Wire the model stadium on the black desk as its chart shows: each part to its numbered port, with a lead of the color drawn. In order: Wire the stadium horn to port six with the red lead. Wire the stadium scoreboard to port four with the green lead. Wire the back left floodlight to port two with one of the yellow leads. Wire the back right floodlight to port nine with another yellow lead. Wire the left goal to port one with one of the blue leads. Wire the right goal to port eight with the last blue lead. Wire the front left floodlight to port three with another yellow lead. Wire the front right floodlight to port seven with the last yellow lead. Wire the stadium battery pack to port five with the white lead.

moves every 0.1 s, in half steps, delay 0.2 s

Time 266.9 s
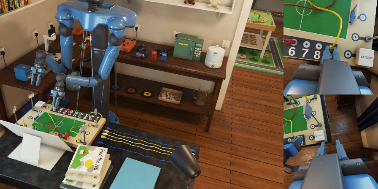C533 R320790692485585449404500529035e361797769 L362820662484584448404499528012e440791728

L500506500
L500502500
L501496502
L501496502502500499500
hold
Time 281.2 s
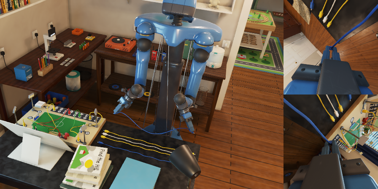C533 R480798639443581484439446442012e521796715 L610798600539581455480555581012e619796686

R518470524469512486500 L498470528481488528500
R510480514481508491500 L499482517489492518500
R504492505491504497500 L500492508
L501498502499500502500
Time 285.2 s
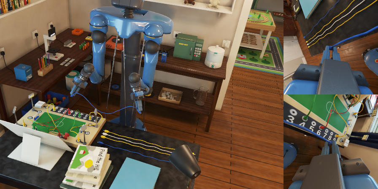C533 R395789667451580466425441469012e433797745 L520789630522579443454560565012e534797715

R419486516490512486500 L424486516487484520500
R415484517488512487500 L422486517486484523500
R415482517488514487500 L424486516487484525500
R415482517486514488500 L424486516487484527500
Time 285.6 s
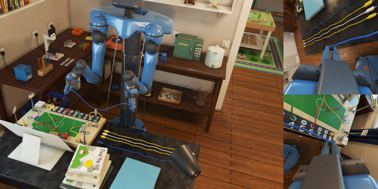C533 R379786670457582463417447479012e428796740 L505786633519577438439558554012e531796714

R415484517486512488500 L424486516489484526500
R415484517486512489500 L424486516491486526500
R415484517488514489500 L424486516491486528500
R418482518488514487500 L424486516494484529500
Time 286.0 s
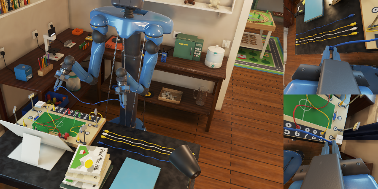C533 R360783674462583459411455493012e418794736 L488783637512573433422549539012e525796712

R418482518488514487500 L424486516496484528500
R419484514488514487500 L424486516496486528500
R431486500489512484500 L424486516496486528500
R449486484491512484500 L423486514498484528500
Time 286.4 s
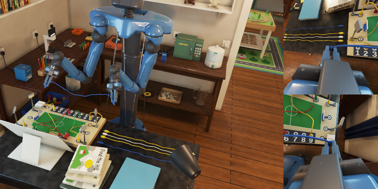C533 R342779678465582455407464506012e405790733 L471780640505572431409532527012e516794710

R470490457492512481500 L428488505502482527500
R493494433494510479500 L435490492504482526500
R515506431494510479500 L447492468506480521500
R530518441496510478500 L457494448510476518500
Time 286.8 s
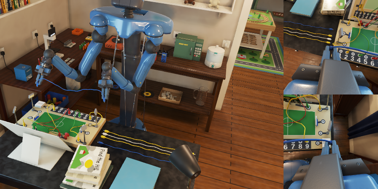C533 R332777671473584452404478517012e395784727 L454777642500572431402513514012e506790707

R546532457494510479500 L462494436511474516500
R552540472493510483500 L463494432510472514500
R543534483494508487500 L465496431510472512500
R530520489495504491500 L466498435511474509500
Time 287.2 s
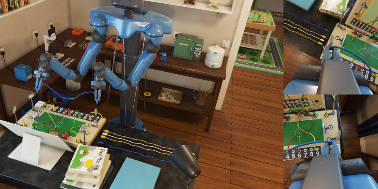C533 R340782660483585451403495525012e399785725 L445776631503577436400500495012e494782697

R515510495 L463506440514478504500
L459516445515482500500
L454532451510488497500
L454544457508494498500
